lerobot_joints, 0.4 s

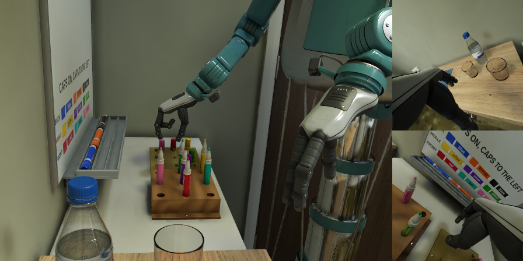R joints -19 41 -21 104 -16 -56 83, 310 -382 125, 6 -4 -100, 82 -56 7, 22, tips 16 21 125, 15 72 125, 6 43 74. L joints 14 20 -27 107 0 -80 42, 458 201 256, 0 0 -100, -98 -20 0, 96, tips 15 12 123, 21 -106 124, 4 -106 125. Torso joints 523. Base. Camera 871 463 466, -59 -75 -30, -80 60 6
{"right_j1.pos": -18.6, "right_j2.pos": 40.8, "right_j3.pos": -21.3, "right_j4.pos": 103.7, "right_j5.pos": -15.6, "right_j6.pos": -55.6, "right_j7.pos": 82.9, "right_grip.pos": 23, "right_thumb_x.pos": 15.5, "right_thumb_y.pos": 20.9, "right_thumb_z.pos": 124.6, "right_index_x.pos": 15.0, "right_index_y.pos": 72.3, "right_index_z.pos": 125.1, "right_middle_x.pos": 6.5, "right_middle_y.pos": 43.2, "right_middle_z.pos": 74.2, "left_j1.pos": 13.9, "left_j2.pos": 19.8, "left_j3.pos": -26.9, "left_j4.pos": 106.9, "left_j5.pos": -0.3, "left_j6.pos": -80.5, "left_j7.pos": 41.7, "left_grip.pos": 100, "left_thumb_x.pos": 15.1, "left_thumb_y.pos": 12.0, "left_thumb_z.pos": 123.1, "left_index_x.pos": 21.2, "left_index_y.pos": -105.6, "left_index_z.pos": 124.2, "left_middle_x.pos": 4.1, "left_middle_y.pos": -106.2, "left_middle_z.pos": 125.3, "t1.pos": 522.6, "forward.pos": 0.0, "left.pos": 0.0, "turn_left.pos": 0.0}

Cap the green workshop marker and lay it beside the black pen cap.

{"right_j1.pos": -33.1, "right_j2.pos": 43.2, "right_j3.pos": -17.2, "right_j4.pos": 102.8, "right_j5.pos": -21.3, "right_j6.pos": -47.6, "right_j7.pos": 92.7, "right_grip.pos": 23, "right_thumb_x.pos": 15.4, "right_thumb_y.pos": 21.1, "right_thumb_z.pos": 124.6, "right_index_x.pos": 15.0, "right_index_y.pos": 72.1, "right_index_z.pos": 125.0, "right_middle_x.pos": 6.5, "right_middle_y.pos": 43.3, "right_middle_z.pos": 74.4, "left_j1.pos": 13.9, "left_j2.pos": 19.8, "left_j3.pos": -26.9, "left_j4.pos": 107.0, "left_j5.pos": -0.3, "left_j6.pos": -80.6, "left_j7.pos": 41.7, "left_grip.pos": 100, "left_thumb_x.pos": 15.1, "left_thumb_y.pos": 11.9, "left_thumb_z.pos": 123.1, "left_index_x.pos": 21.2, "left_index_y.pos": -105.6, "left_index_z.pos": 124.3, "left_middle_x.pos": 4.1, "left_middle_y.pos": -106.1, "left_middle_z.pos": 125.3, "t1.pos": 521.9, "forward.pos": -0.2, "left.pos": -0.1, "turn_left.pos": 0.0}
